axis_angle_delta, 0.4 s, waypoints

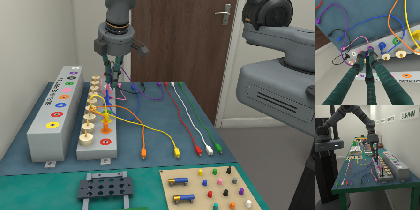R 514 334 102, 36 -9 -93, -91 18 -37, 14. Base. Camera -219 686 415, 72 -54 -44, -57 -82 6

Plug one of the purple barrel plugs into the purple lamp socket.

position: 1.2 1.4 -2.0; rotation: 0.03 -0.97 0.26 3.2; gripper: 0.0
base: 0.0 0.0 0.0
